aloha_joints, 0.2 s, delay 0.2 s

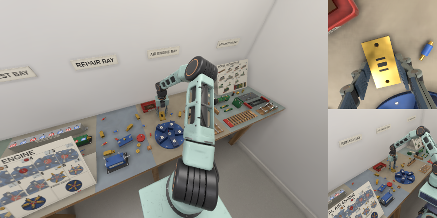R joints 36 58 35 88 -41 48 28, 574 -121 25, 0 1 -100, -24 -97 -1, 49. Torso joints 425. Base. Camera -5 104 713, 65 -27 -71, -38 -92 0
[0.630, 1.006, 0.618, 1.530, -0.707, 0.840, 0.491, 0.36, 0.425, 0.000, 0.000, 0.000]

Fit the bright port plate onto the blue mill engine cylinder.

[0.638, 0.977, 0.630, 1.539, -0.691, 0.858, 0.483, 0.27, 0.425, 0.000, 0.000, 0.000]
